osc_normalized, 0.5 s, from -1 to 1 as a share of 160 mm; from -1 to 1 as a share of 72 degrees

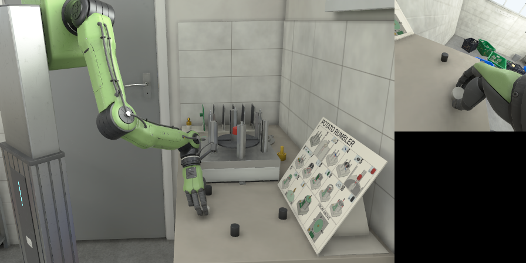R 219 -481 780, 14 -17 -97, -78 -62 0, 32, tips 15 22 125, 24 69 126, 6 69 125, -10 40 66. Base. Camera -529 -1194 1360, 68 67 -30, 70 -72 -2

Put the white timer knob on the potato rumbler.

[0.000, 0.000, 0.000, 0.000, 0.000, 0.000, 0.70, 0.012, 0.116, -0.037, -0.004, -0.046, -0.019, 0.000, -0.042, -0.020, 0.000, 0.000, -0.019, 0.000, 0.000, 0.000]
